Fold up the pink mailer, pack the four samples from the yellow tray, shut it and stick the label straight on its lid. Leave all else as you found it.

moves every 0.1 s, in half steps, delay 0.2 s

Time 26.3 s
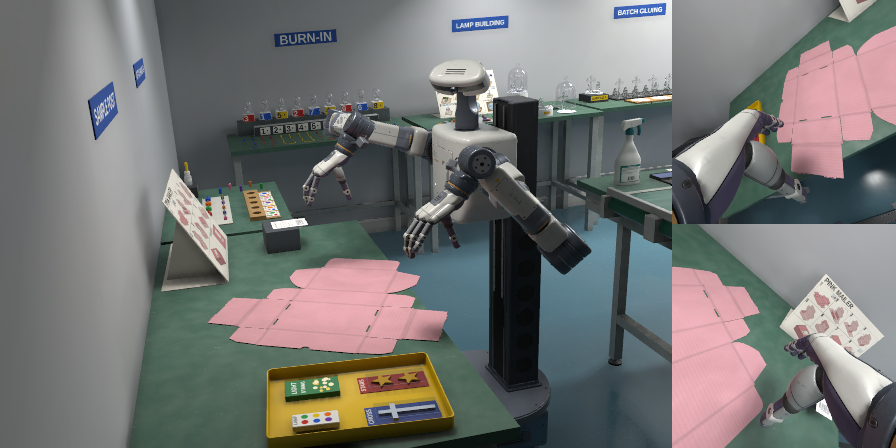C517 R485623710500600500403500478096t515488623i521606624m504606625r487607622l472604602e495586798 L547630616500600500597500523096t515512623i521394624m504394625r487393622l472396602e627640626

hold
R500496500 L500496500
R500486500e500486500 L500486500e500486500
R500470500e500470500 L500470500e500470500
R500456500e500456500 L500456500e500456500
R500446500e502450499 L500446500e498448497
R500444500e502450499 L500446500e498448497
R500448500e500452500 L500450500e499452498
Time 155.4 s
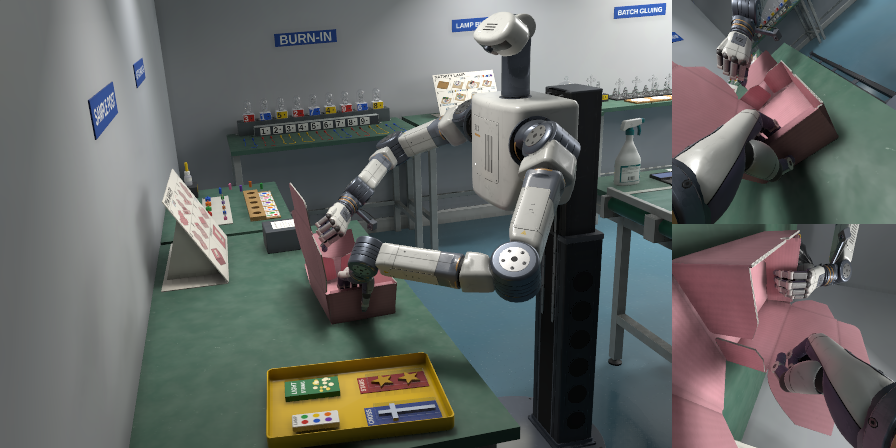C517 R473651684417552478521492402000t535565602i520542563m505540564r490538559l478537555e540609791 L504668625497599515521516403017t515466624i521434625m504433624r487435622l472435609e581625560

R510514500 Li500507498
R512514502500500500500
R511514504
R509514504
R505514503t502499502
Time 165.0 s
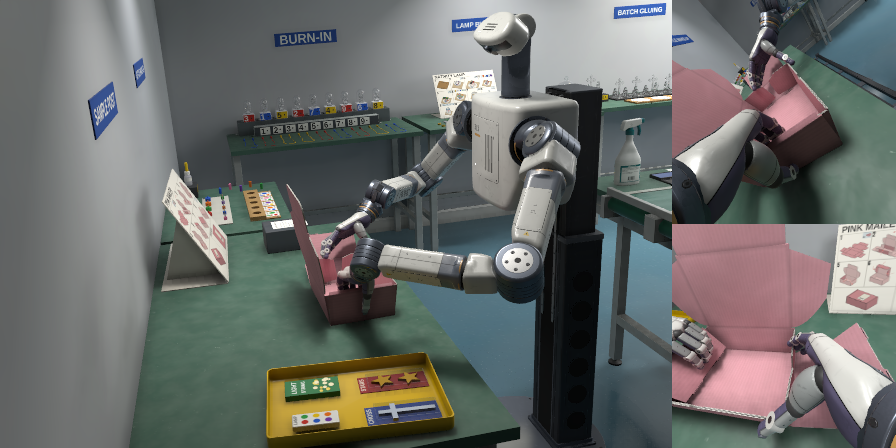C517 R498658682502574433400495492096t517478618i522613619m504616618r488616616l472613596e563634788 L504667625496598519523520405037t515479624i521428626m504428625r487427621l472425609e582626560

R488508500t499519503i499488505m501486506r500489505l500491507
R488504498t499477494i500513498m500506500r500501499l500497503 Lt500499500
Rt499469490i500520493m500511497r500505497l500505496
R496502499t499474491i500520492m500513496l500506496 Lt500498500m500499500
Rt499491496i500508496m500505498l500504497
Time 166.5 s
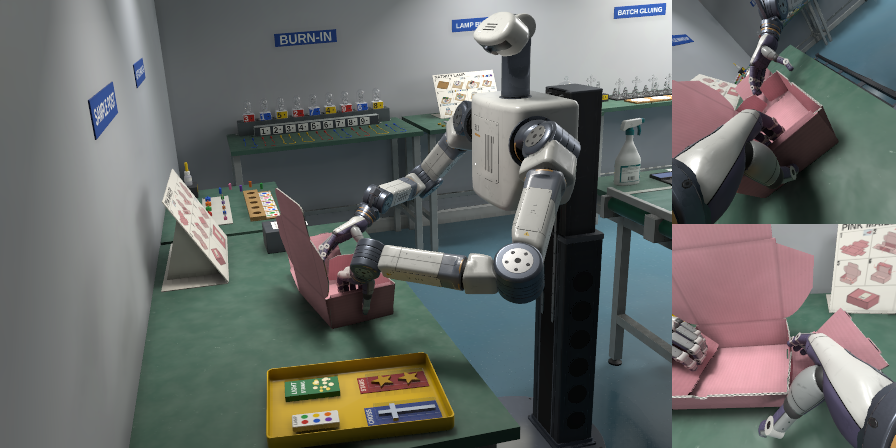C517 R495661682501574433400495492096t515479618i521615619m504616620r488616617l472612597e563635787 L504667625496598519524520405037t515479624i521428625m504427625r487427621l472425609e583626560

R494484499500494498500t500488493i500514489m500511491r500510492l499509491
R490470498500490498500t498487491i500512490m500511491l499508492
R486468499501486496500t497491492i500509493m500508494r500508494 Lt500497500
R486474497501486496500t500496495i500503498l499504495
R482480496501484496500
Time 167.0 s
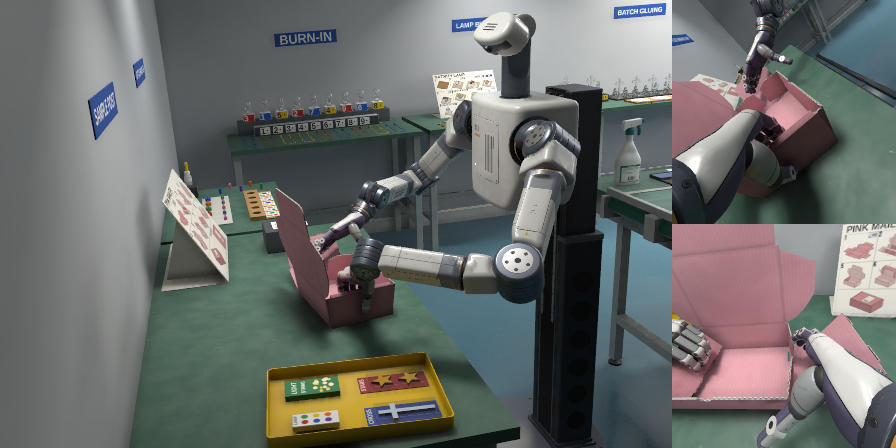C517 R494657682505574433401496488096t514467611i521628609m504627611r488625609l471621588e560632788 L504667625496598519524519405037t515479624i521427625m504427625r487427621l472425609e583626560

R481486494501486496500i500499501r500501499
R478492489i500499500l499502497
R480504486 Li501503500
R487510485
R492512488
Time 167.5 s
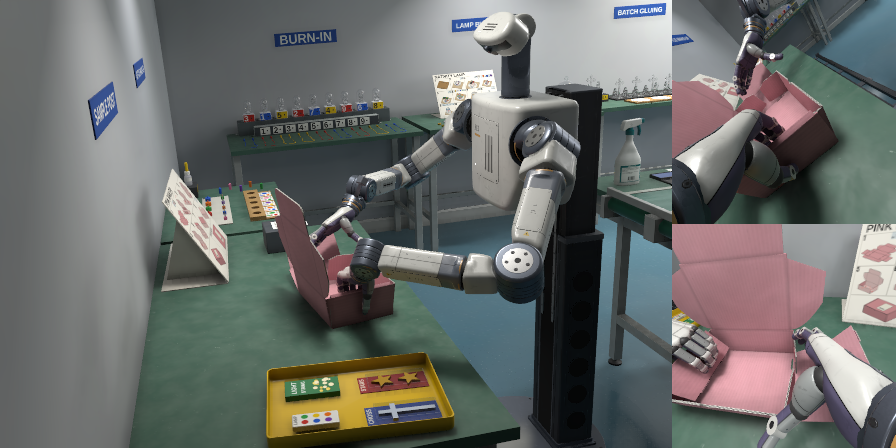C517 R490654680513574434402498478096t514465607i521629608m504630609r488630606l470622587e552627788 L504667625496598519524519405037t515479624i521427625m504427625r487427621l472425609e583626560

R495508493
hold
Li499502499
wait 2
R500506498500498500500
R499518494 Li500502500
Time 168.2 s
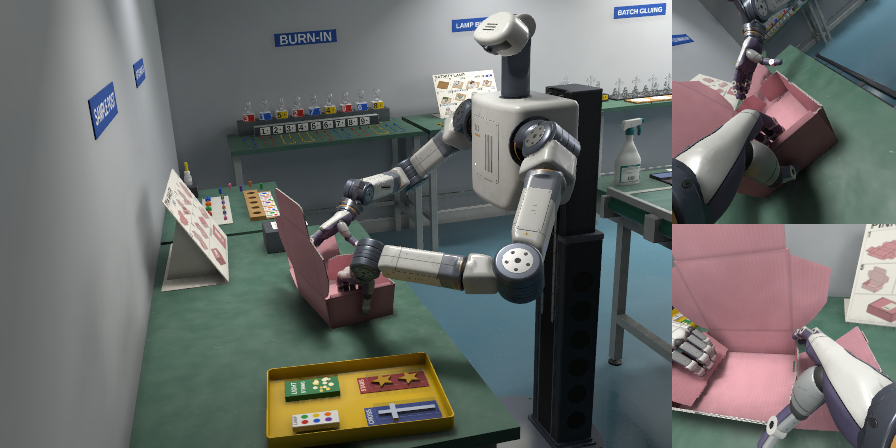C517 R488655678513574434402498478096t515465607i521629608m504630609r488630606l470622587e551629785 L504667625496598519524519405036t515479624i521428625m504427625r487427621l472425609e583626560

R502524492500498502500
R505524495499500504500
R506518499
R509514504
R507512504500500502500
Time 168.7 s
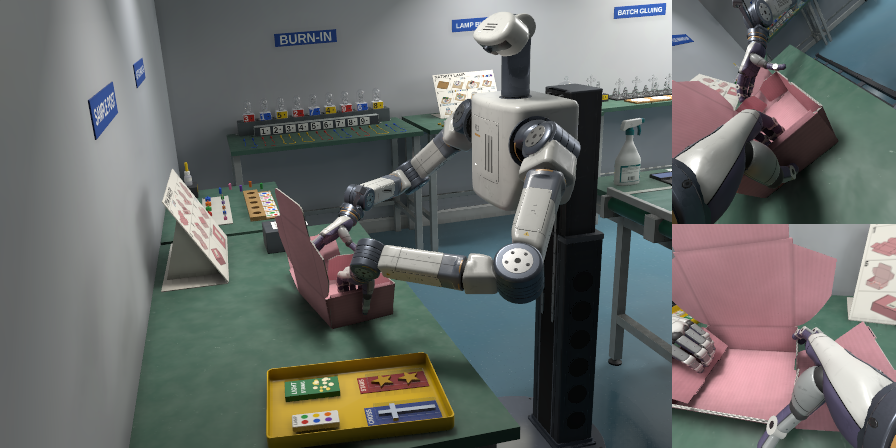C517 R489660677513574434403497477096t515464607i521629608m504630609r488630606l470622587e551630784 L504667625496598519524519405037t515479624i521428625m504427625r487427621l472425609e583626560

R507514504500500502500i499499501
R506514501500500502500i498498502m500499500
hold
Ri497496502
Ri496497502m501498501
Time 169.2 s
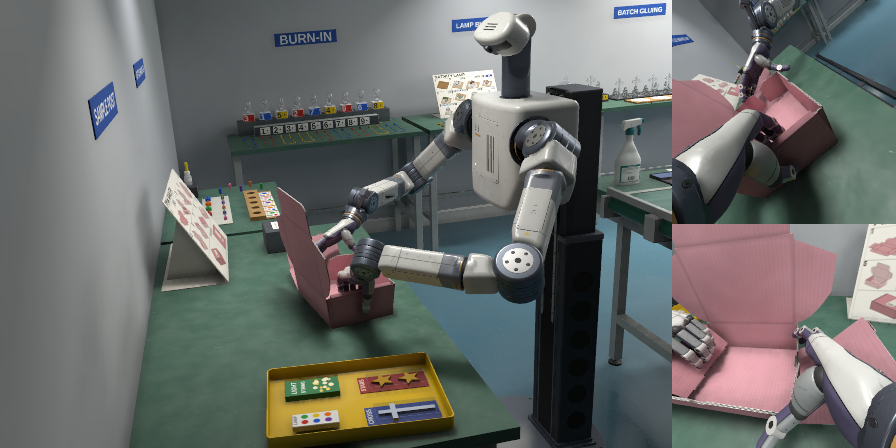C517 R490661678511574434403494478096t516464607i523631607m503631608r488630606l470622587e554631785 L504667625496598519524519405037t515479624i521428625m504427625r487427621l472425609e582626560

hold
R500506500i497492506m501492506r500492506l502493508
R496502501501500496500i498487510m501487510r500487510l502489510
R491500502i498487510m501487510r500488509l501494505 Lt501498500
R487502502i498494505m501488509r500495504l500497503
R489504502501500496500i498494503m501494504r500495503
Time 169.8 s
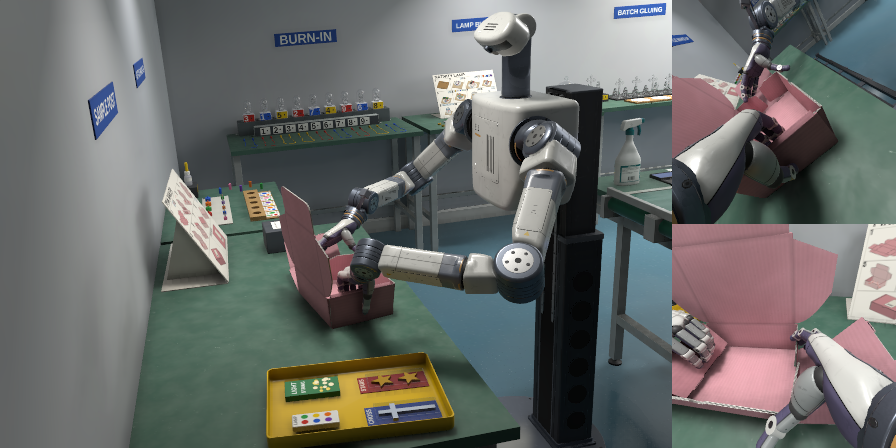C517 R490661678511574434403494478096t516464607i523623613m503626613r488623611l472614595e554631785 L504667625496598519524519405036t515479624i521428625m504427625r487427621l472425609e582626560

R491506502t499501501i497497501m501496502r500496503l499499501
R491506502t499506504i497495502m501497500r500494504l500497502
R493506505t499506504i497495502
R493506505t499506504 Lt499497500
R493506505
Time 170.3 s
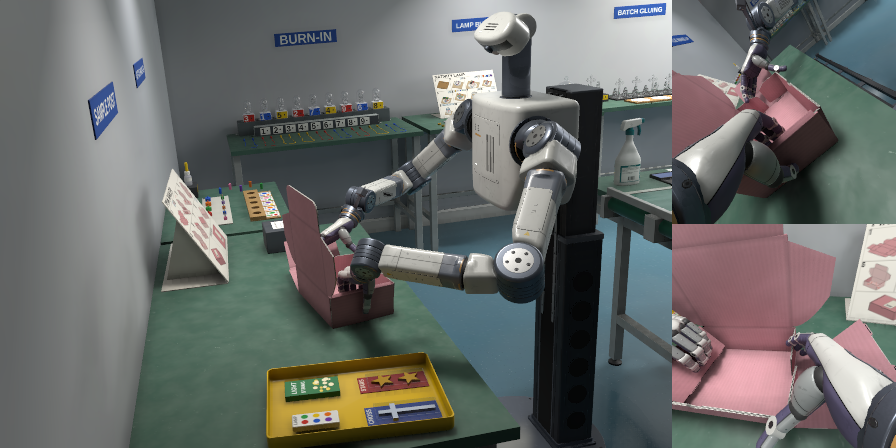C517 R488660678511574434403495478096t516465608i524614620m503617619r488613618l472610599e553631785 L504667625496598519523519405036t516479625i521428625m504427625r487427621l472425609e582626560

R493504503
R493504503
Lt499498499i501502500
R496504501
Li500502500
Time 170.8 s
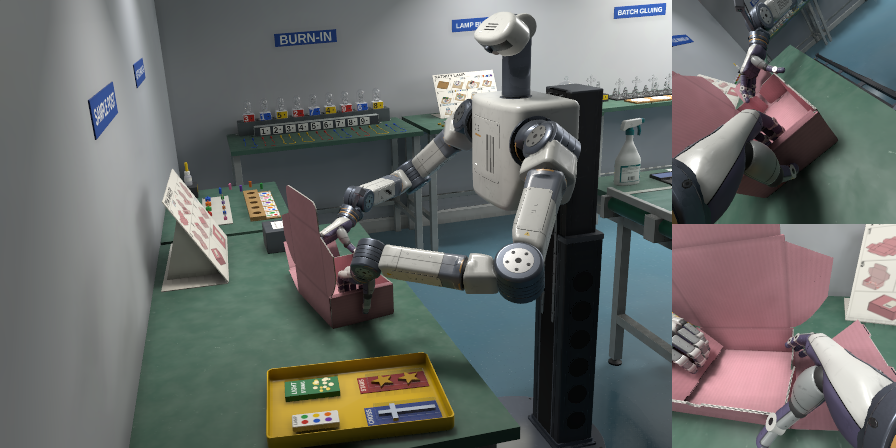C517 R487660679512574434403496478096t517468610i523611621m503616619r488611620l472608600e552630785 L504667625496598519524519405036t515478625i521428625m504427625r487427621l472425609e583626560

hold
hold
L496500497502490500500t499499500m500505500r500505500l500505500
L493500496502482500500t499500500i500501500
L493500493504478501500m500505500r500505500l500505500
L494500491506480501500t500497500i500502500m500501500r500504500l500505500
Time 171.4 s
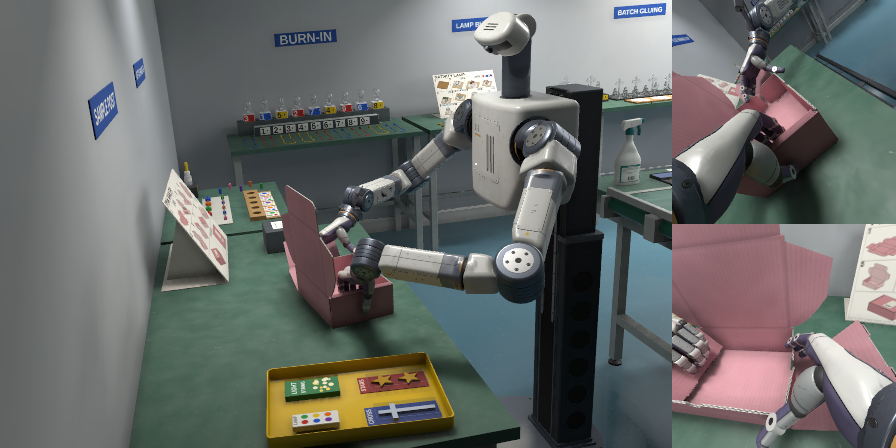C517 R487660679512574434403496478096t516468610i523611621m503616619r488611620l472608600e552630785 L504667625495598519525520405035t515479624i521428626m504428625r487428621l472426609e583626560

L498502489506486501500t501489498i499506499m500503499
L500504490505494503500t502482496i499509498m500505498
L502504492t502482495i500509497r500503499
L501506494502500500500t501485496i500509498m500506498r500504499l500502500
L501504494t500489497i500508498r500502499l500503500
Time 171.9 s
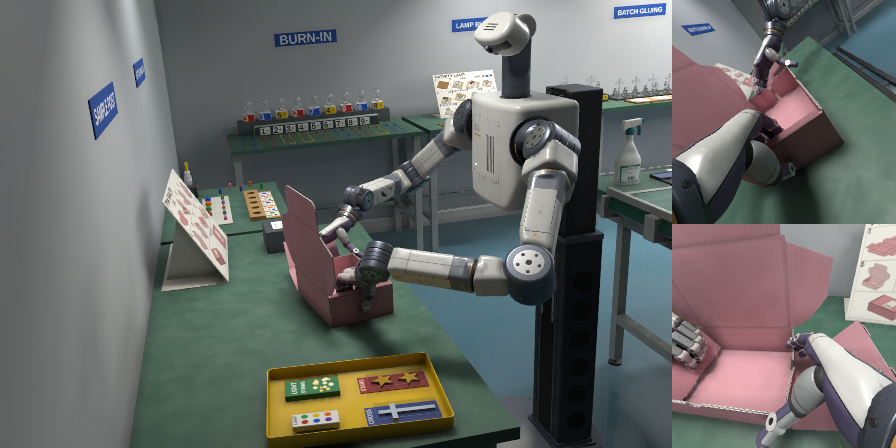C517 R487660679512574434403496478096t516469610i523611621m503617619r488611620l472608600e552630785 L503667623491597522537524410023t516471623i521433625m504433625r487434622l472433609e588626558

L501504494m500504500l500503500
Lt500491498i500506499m500503500r500501500l500503500
Li500507499m500504500l500503500
L500502500t500492498i500508498m500504499l500504500
Lt500490497i499508498m500505499l501502499
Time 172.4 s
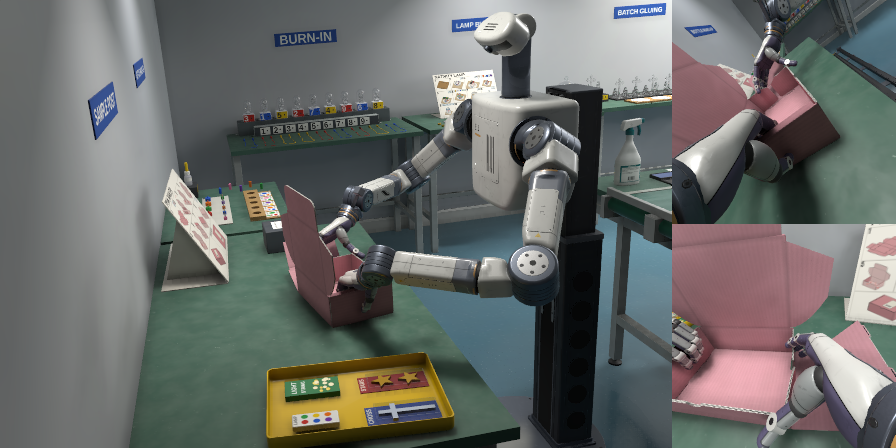C517 R487660679512574434403496478096t516469611i523611621m503617619r488611620l472608600e552630785 L503668621491597523537525411008t516462621i521440624m504439624r487437621l472436609e589627557

Li499508498l501503499
Lt500489497m501505499r500501500
Lt500489496i500508497l500501500
Lt500488496i500508497m500505498
Lm500505498
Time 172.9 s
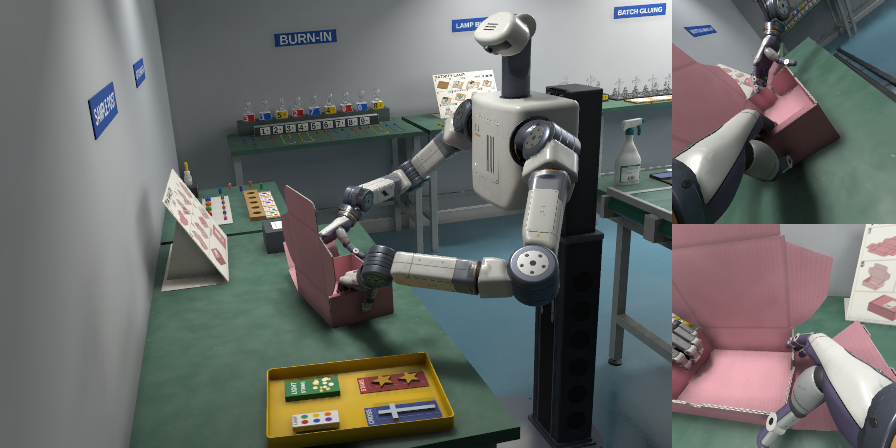C517 R487660679512574434403496478096t516469611i523611621m503617619r488611620l472608600e552630785 L504668621491597523537525410005t515462622i520442624m504442624r487438621l472439609e589627557

R498502500i498500500r500501499 Lt500489497
R498498500i498505497m501503498r500506496l499506496 Lt500491497i500507498
R498492500t499500501i498511493m501506496r500511493l499509493 Li500506498
R500480502t499500501i498512492m501507495r500508494l500508493 Lt499492497
R500462500i499510493m502505496r500508494l500506494
R500442500m501503498r500505496l499504495 Lt499493498l501501500
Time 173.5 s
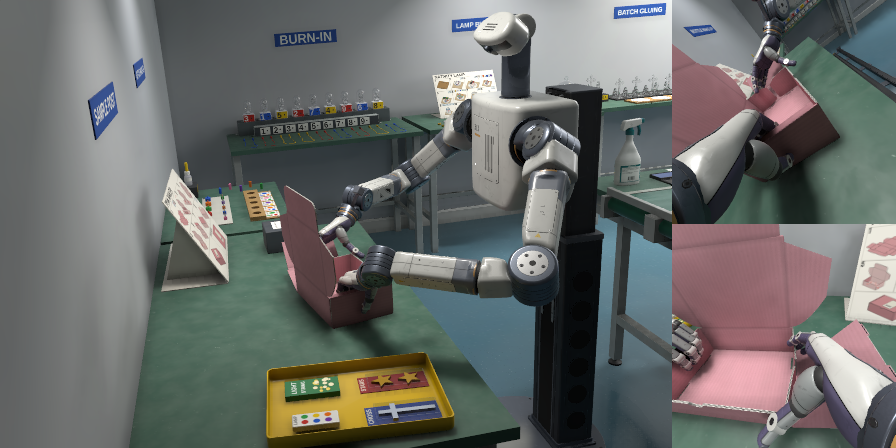C517 R487659679512574434403496478096t515470612i522618616m503621616r488619615l471615594e552630785 L503668621491597523537525411005t516462623i521442625m504442625r487439621l472439609e589627557

R500446500i500501499m500501500l499504496e482476507 Lt499492498m500505498
R500468500
Ri500499501m500499500l499503497
hold
R500500500
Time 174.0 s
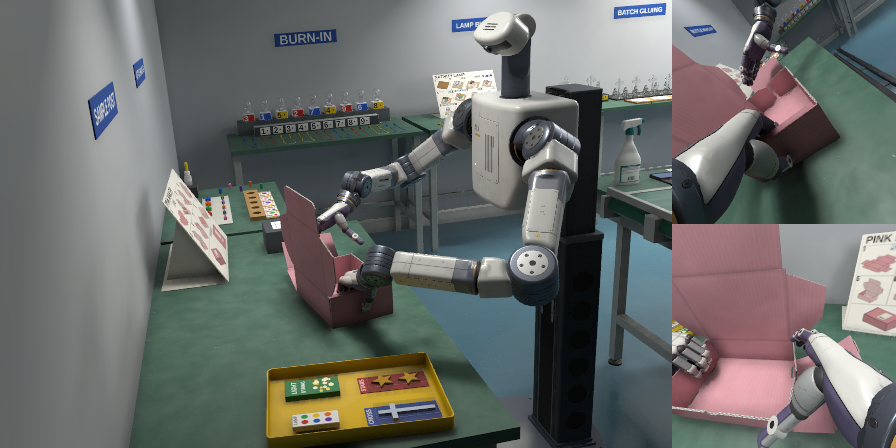C517 R487649679512574434403496478096t515469612i521624612m504625613r488625610l471618591e549626787 L503668621491597523537525411005t515462623i521442625m504442625r487439621l473439609e589627557

hold
Rt516511506i501503498m500502500
Rt548539506i502509494m500508500r499504499l499501499 Li499506498m501506497l500501500
Rt563570493i504513491m500520495r498510496l496502498
Rt547592471i504513490m500524490r496516491l493502497
Rt503593459i503511490m500515492r496515490l492501498
Rt478565468l493502496
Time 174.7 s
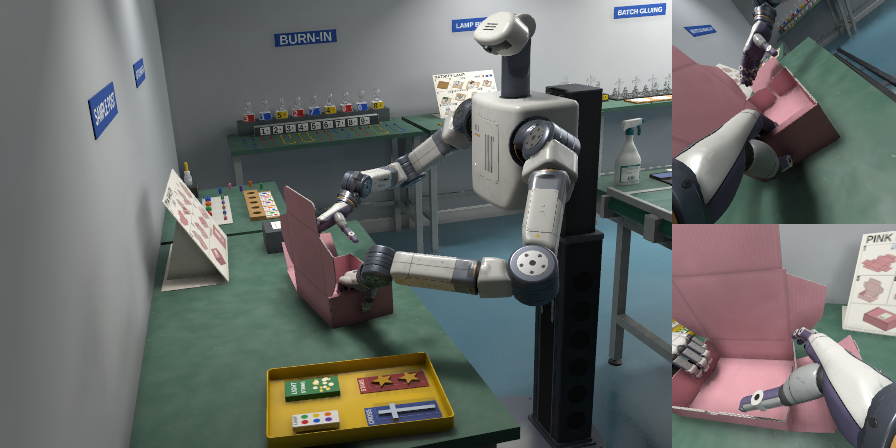C517 R487649679512574434403496478096t563505618i523633607m504635612r487630608l470620589e549626787 L503668621491597523537525410005t515462623i521442625m505442625r487439621l473439610e589627557

Rt475531486i501502498m500502498r499502497l496502497
Rt486508500i500480515m500494507r500498501
Rt495492511i497429519m500451523r501473518l500494505
Rt492480519i494404484m501402503r504420515l506457516
Rt481471521i495427451m501403454r507399474l514424495
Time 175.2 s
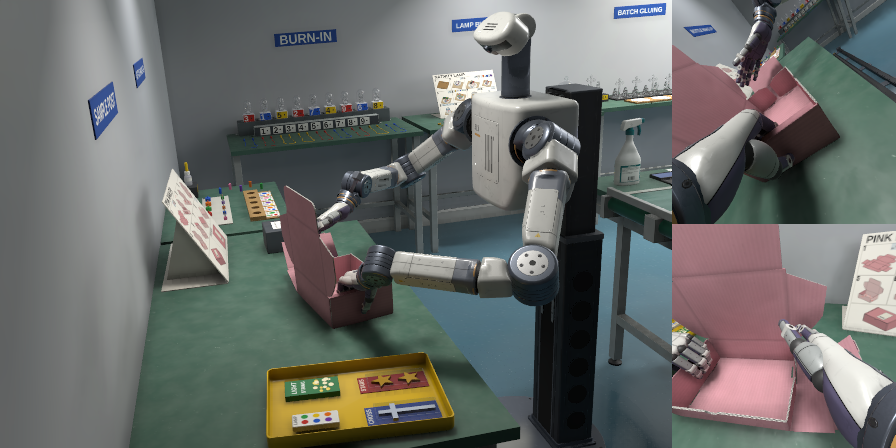C517 R487649679512574434403496478029t561600576i526638602m504650605r483643599l461620589e549626787 L503668621491597523537525410005t515462623i521442625m505442625r487439621l473439610e589627557

Rt478477515m501444442r506430445l515430459
Rt484484508m500488460r503476448l519469450
Rt493495501i500500494
Rt497496501i500501495m500501495l499500491
R500500498502498502500r500500498 Lt499493498i500505499l500502499
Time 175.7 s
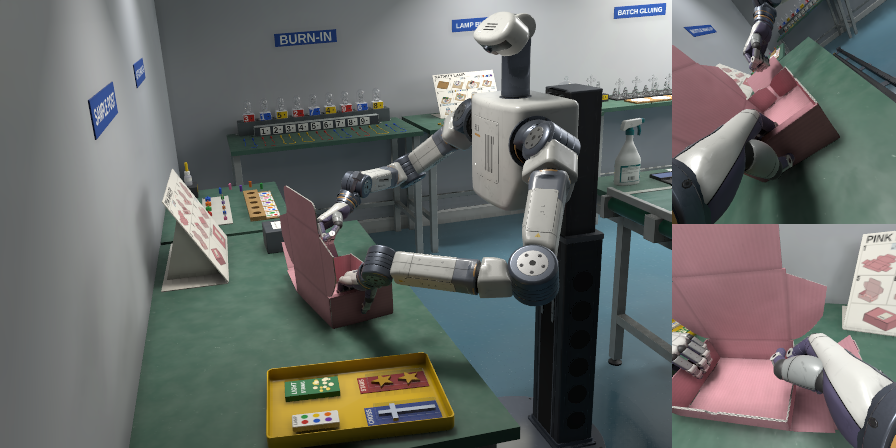C517 R487649679512574434403496478000t538569602i521541568m505539569r490537566l479537564e549626787 L503668621491597523537525410005t515462623i521442625m505442625r487439621l473439610e589627557

R504496489506492511500t499498500l500500499
R510492480512482521500m500500499
R515488475517478528500
R515488475516476530500
R515490475516476530500
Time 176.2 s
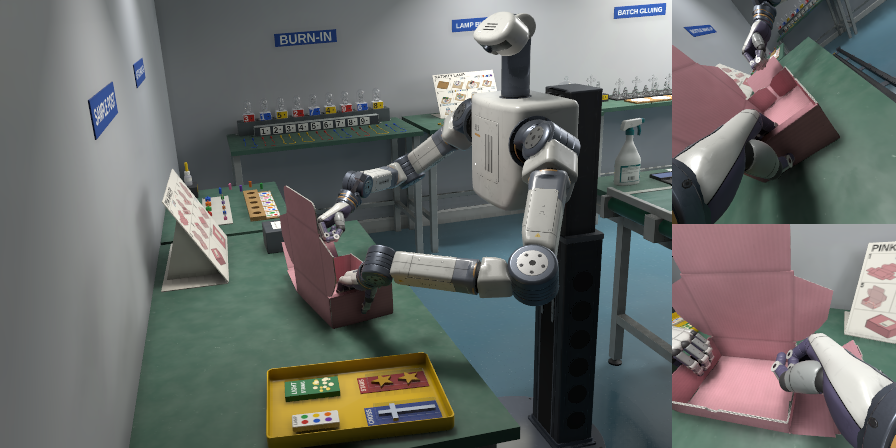C517 R488649678511577438404491472000t535565602i521542563m505540564r490537559l478537555e548626786 L503668622491597523537525410005t515463623i521442625m505442624r487439621l472439609e589626557

R513488474516476530500
R516488473517478528500
R516490473516478530500
R516490473516476530500
R515490475516476530500
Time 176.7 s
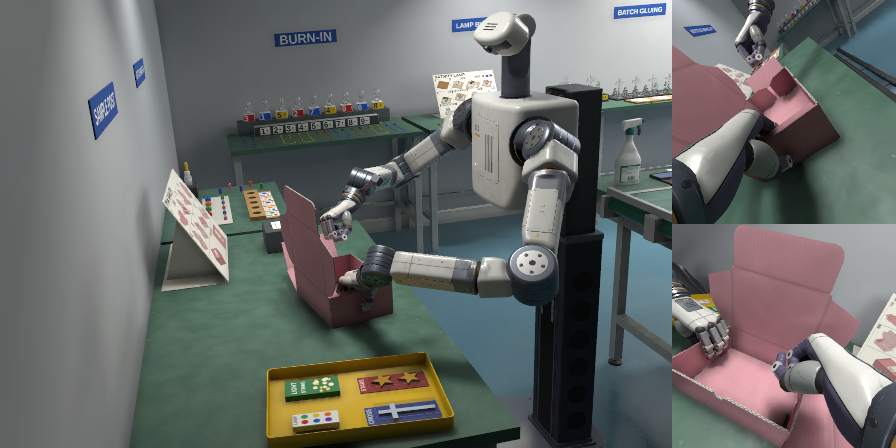C517 R491647672501587451416474452000t535565602i521542563m505540564r490537559l478537555e544625783 L503668621491597523537525410005t515463623i521442625m505442624r487439621l472439609e589626557

R515490475517476528500
R517490475517478528500
R515490475516478530500 Ll501500500
R515490475516476530500
R515492475516476530500
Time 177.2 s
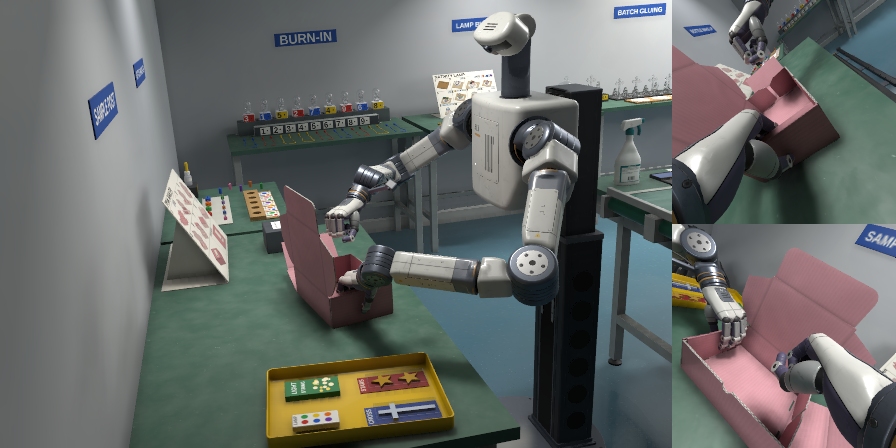C517 R494644666488592462435464433000t535565602i521542563m505540564r490537559l478537555e539623779 L503668621491597523537524410005t515463623i521442625m505442624r487439621l472439609e589626557

R515490475517476528500 Lt499492497m500507497
R517492475517478528500
R517492475517478528500
R517494475516478530500
R518494473516476530500
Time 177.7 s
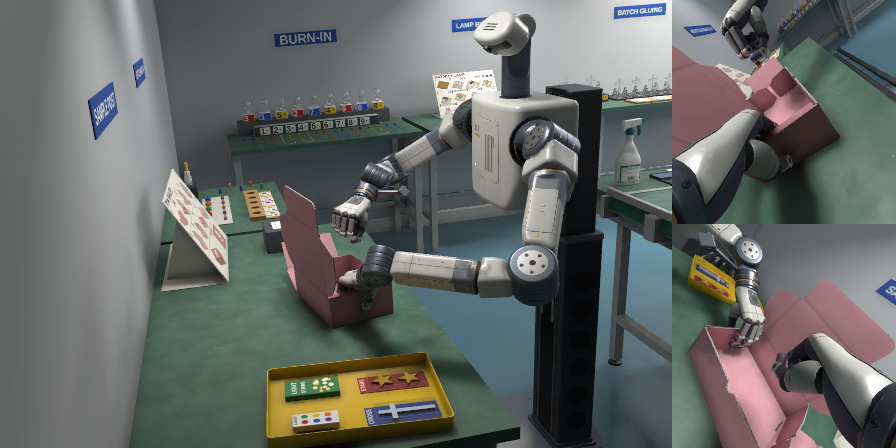C517 R498642660472591471459461417000t535565602i521542563m505540564r490537559l478537555e534622775 L503668621491597523537525410005t515462623i521442625m505442625r487439621l473439609e589626557

R518494471516476530500
R516496471517476528500
R516496469519476528500
R518498469519478528500
R519500467516476530500 Lt499492498l499500500
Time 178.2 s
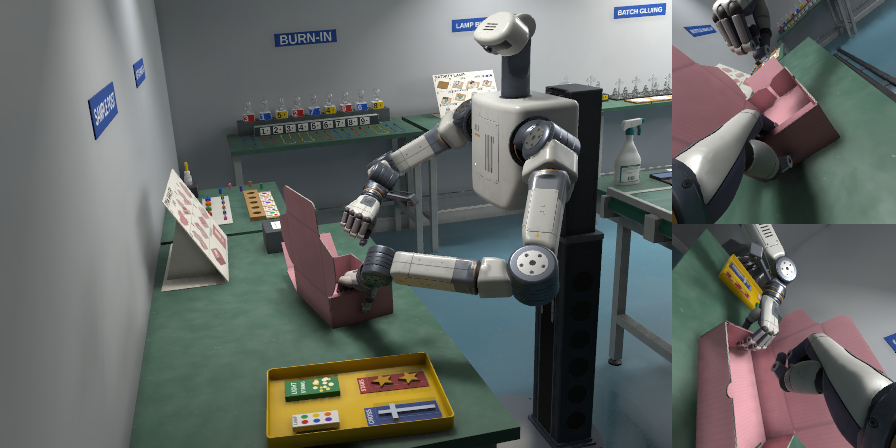C517 R501640654454586477485467407000t535565602i521542563m505540564r490537559l478537555e529620770 L503668621491597523537525410005t515462623i521442625m504443625r487439621l473439609e589627557

R519502467516476530500
R519504465517476528500e475484464
R520504463519478528500
R521508457519478528500
R521512455519478528500
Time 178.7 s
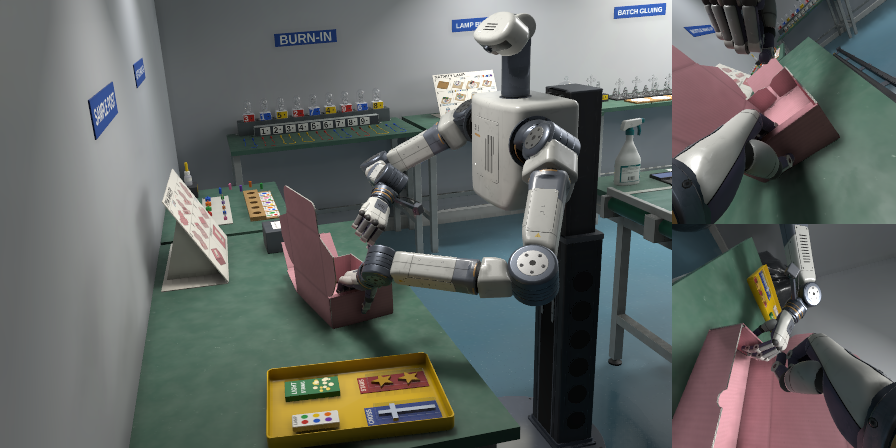C517 R505640646439576478511481402000t535565602i521542563m505540564r490537559l478537555e524617762 L503668621491597523537525410005t515462624i521442625m504443625r487439621l472439609e589627557

R522516451517478528500
R522520449517478528500
R522532443515480526500
R518542442514482521500
R512534460510488512500
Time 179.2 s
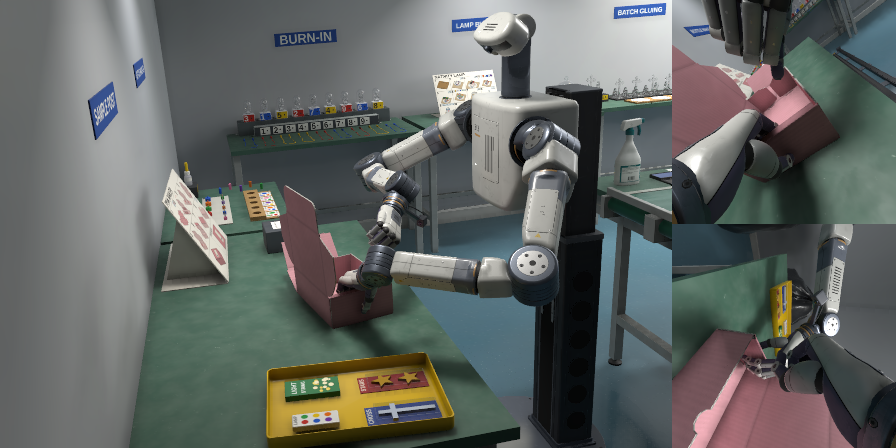C517 R510643635426563476531500405000t535565602i521542563m505540564r490537559l478537555e519616749 L503668621491597523537525410005t515462624i521442625m504443625r487439621l472439609e589627557

hold
R500502498
hold
hold
R500518502 Lt499493497m500506497l500501500
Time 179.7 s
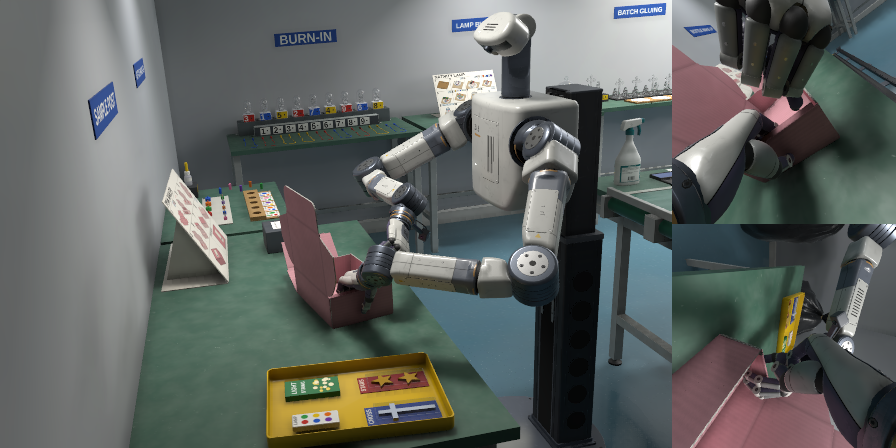C517 R512648627422557474539511408000t535565602i521542563m505540564r490537559l478537555e518617740 L503668621491597523537525410005t515462624i521442625m504443625r487439621l472439609e589627557

R499534504500498500500 Lt499494498
R499538504498496500500
R499528504496498499500 Lt499495499i500504499m500505498
R499522504493500496500
R497526505493500496500
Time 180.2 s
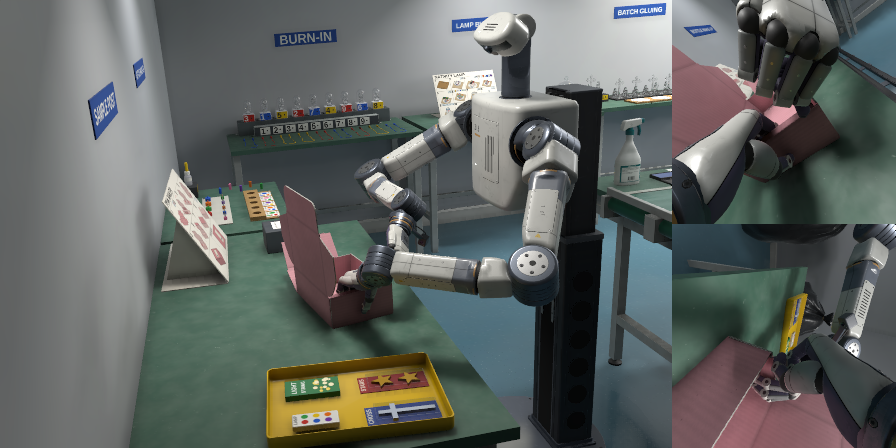C517 R512653628422557473540510409000t535565602i521542563m505540564r490537559l478537555e520620742 L503668622491597523537525410005t515463623i521442625m504443625r487439621l472439609e589627557

R495530507491500494500
R493532507489500494500t503499502
R493536507485502493500
R492538509485502493500t505498503
R493538507485502493500
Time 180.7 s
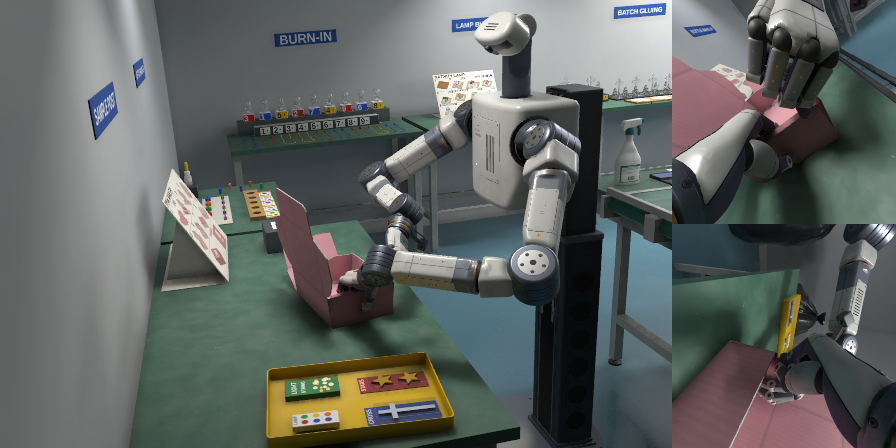C517 R512654628425557467541501409000t531566600i520542563m505540564r490537559l478537555e522623746 L504668622491597523537525410006t515463624i521442625m504442625r487439621l472439609e589627557

R493538507489502496500
R493536505494502499500t507497504
Rt507496505i500500501
Rt508495505
Rt509495505 Lt502495499
